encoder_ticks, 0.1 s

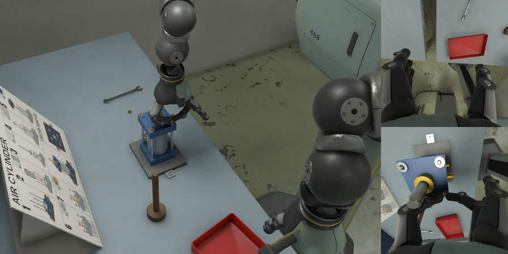R joints 109 31 -112 110 -72 11 -9, 489 -134 155, 0 1 -100, -100 4 0, 4, tips 0 -12 129, 23 81 144, 0 10 131, -23 88 140. L joints -33 139 32 90 -77 39 -148, 536 401 340, 0 0 -100, 0 -100 0, 126, tips 0 76 145, 23 -74 147, 0 -74 147, -23 -74 147. Torso joints 815. Base. Camera 866 606 996, -35 -60 -72, -88 47 4
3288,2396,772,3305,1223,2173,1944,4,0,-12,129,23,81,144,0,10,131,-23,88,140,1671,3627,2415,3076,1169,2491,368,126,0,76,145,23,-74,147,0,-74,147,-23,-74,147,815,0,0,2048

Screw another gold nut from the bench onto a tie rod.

3297,2390,754,3304,1239,2178,1781,6,0,-13,129,23,83,142,0,11,131,-23,88,140,1670,3626,2415,3077,1171,2490,370,126,0,76,145,23,-74,147,0,-74,147,-23,-74,147,816,0,0,2048
